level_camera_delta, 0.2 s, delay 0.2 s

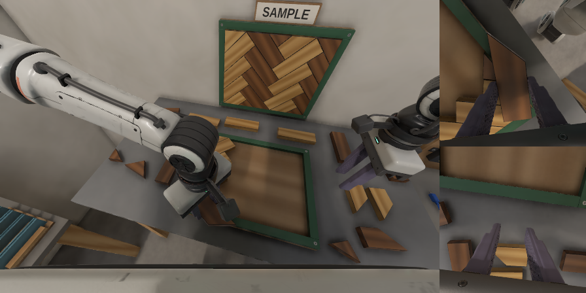R 345 396 204, 0 100 0, 26 0 97, 40. L -37 425 137, 0 100 0, -71 0 -71, 48. Base. Head 0 52. Camera 499, 0 78 62, 100 0 0

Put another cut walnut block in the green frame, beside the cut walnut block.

R501500500500500500500 L501500501500500500490 B521498411 E500500
